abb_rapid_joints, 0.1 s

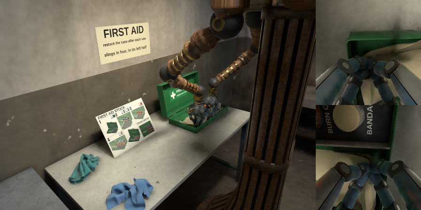R joints 85 65 -140 103 43 -47 -83, 420 -413 865, 11 6 -99, -64 77 -2, 1, tips 0 -9 179, 13 3 179, 2 11 178, -11 -2 177. L joints -10 55 -113 73 52 -58 -39, 438 -241 864, 9 -8 -99, 78 63 2, 0, tips 0 6 179, 10 -2 180, 2 -12 177, -12 0 178. Torso joints 650. Base. Camera -231 1122 1678, 56 -73 -40, -81 -59 -5
T_ROB_R: MoveAbsJ [85.2,65.3,-140.3,103.3,42.7,-47.4,-82.8], vmax, fine, tool0;
T_ROB_R: g_MoveTo 1.1;
T_ROB_R: Set_thumb [0.0,-9.3,179.3];
T_ROB_R: Set_index [12.9,2.6,178.7];
T_ROB_R: Set_middle [2.4,11.4,178.4];
T_ROB_R: Set_ring [-11.2,-1.8,176.7];
T_ROB_L: MoveAbsJ [-10.2,55.5,-113.3,73.3,52.1,-58.0,-38.7], vmax, fine, tool0;
T_ROB_L: g_MoveTo 0.0;
T_ROB_L: Set_thumb [0.0,6.4,179.1];
T_ROB_L: Set_index [9.9,-1.8,180.4];
T_ROB_L: Set_middle [1.9,-11.9,176.8];
T_ROB_L: Set_ring [-12.2,0.3,178.4];
Set_torso [650.3];
Set_base [0.0,0.0,0.0];

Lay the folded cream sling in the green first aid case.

T_ROB_R: g_MoveTo 0.0;
T_ROB_R: Set_thumb [0.0,0.7,170.3];
T_ROB_R: Set_index [-4.1,-0.4,165.2];
T_ROB_R: Set_middle [0.4,-5.0,164.9];
T_ROB_R: Set_ring [2.3,0.2,165.7];
T_ROB_L: MoveAbsJ [-10.2,55.5,-113.3,73.2,52.1,-58.0,-38.8], vmax, fine, tool0;
T_ROB_L: Set_thumb [0.0,-2.6,170.0];
T_ROB_L: Set_index [-9.1,0.2,164.4];
T_ROB_L: Set_middle [-0.1,2.1,165.8];
T_ROB_L: Set_ring [4.3,0.3,165.4];
